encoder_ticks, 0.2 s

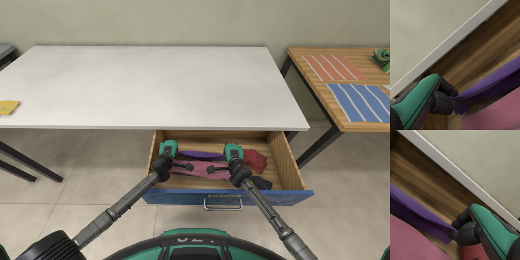R joints -1 13 -25 84 -38 -30 59, 481 -147 680, 34 -1 -94, 94 -5 34, 0, tips 16 35 126, 21 51 126, 3 50 127, -12 47 122, -28 49 110. L joints 11 16 -40 75 -39 -31 71, 505 97 671, 34 -2 -94, -94 5 -34, 0, tips 15 -38 125, 22 -52 126, 1 -51 127, -12 -47 122, -28 -49 109. Torso joints 310. Base. Head 0 49. Camera 104 0 1359, 61 0 -79, 0 -100 0
2035,2190,1769,3005,1617,1712,2716,0,16,35,126,21,51,126,3,50,127,-12,47,122,-28,49,110,2168,2226,1594,2903,1604,1694,2851,0,15,-38,125,22,-52,126,1,-51,127,-12,-47,122,-28,-49,109,310,0,0,2048,2049,2602

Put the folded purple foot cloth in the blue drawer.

2019,2201,1765,3027,1637,1696,2704,0,21,79,102,18,26,114,5,36,119,-12,46,122,-28,49,110,2156,2237,1587,2929,1628,1673,2830,0,21,-80,102,18,-28,114,6,-36,119,-12,-46,122,-28,-49,109,310,0,0,2048,2049,2602
